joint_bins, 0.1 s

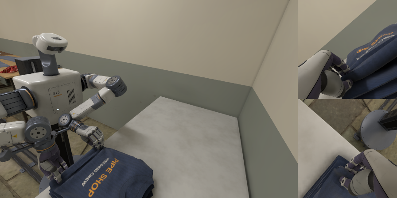R joints 113 69 -114 132 87 -79 -117, 438 -278 82, 72 1 -69, -69 0 -72, 5, tips 20 41 123, 20 62 126, 4 60 124, -13 57 122, -28 58 109. L joints 101 -11 -119 121 30 -115 136, 439 -85 80, 64 1 -77, -77 -1 -64, 5, tips 12 -41 122, 20 -60 125, 4 -61 125, -13 -57 123, -28 -57 110. Torso joints 581. Base. Camera 857 -455 615, -35 83 -42, 90 42 8

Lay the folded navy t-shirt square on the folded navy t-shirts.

128 128 128 128 128 128 128 0 128 125 129 128 130 129 128 128 128 128 128 128 128 128 128 128 128 128 128 128 128 128 1 128 131 130 128 127 129 127 127 129 128 128 128 128 127 128 128 128 128 128
